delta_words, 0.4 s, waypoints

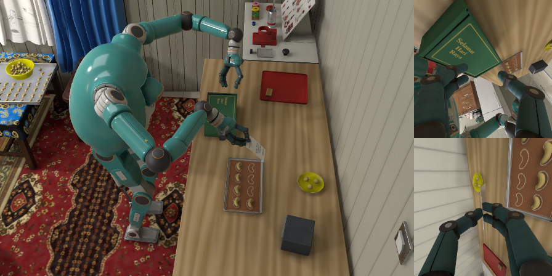R 160 1365 1321, 77 63 -13, -62 78 9, 0, tips 0 -7 145, 12 5 146, -12 5 146. L 109 1391 1721, -10 80 -60, 75 -34 -57, 53, tips 0 36 146, 12 -34 147, -12 -34 147. Base. Camera 1573, 0 71 70, 100 0 0

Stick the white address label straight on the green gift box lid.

R left 53 up 1 away 144 tipaway 1 ccw 3 tipleft 6t500511494i500492497m500493497 L right 9 down 9 near 9 tipaway 0 close 1t500500500i500500500m500500500 B500500500
